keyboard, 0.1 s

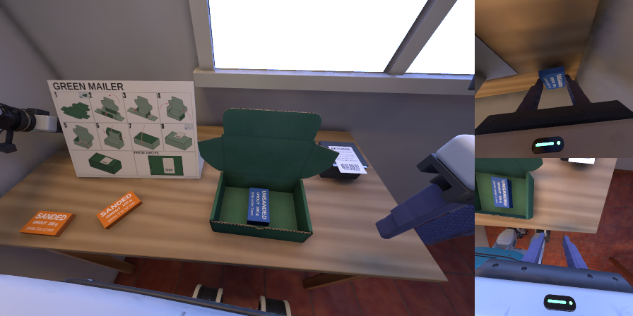R 262 255 83, 0 100 0, 99 0 -14, 49. L -637 399 521, 2 74 68, -100 -3 6, 57. Base. Head 8 47. Camera 1244, 0 73 68, 100 0 0

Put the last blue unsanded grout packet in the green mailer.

L> r11 s18 k3 x9
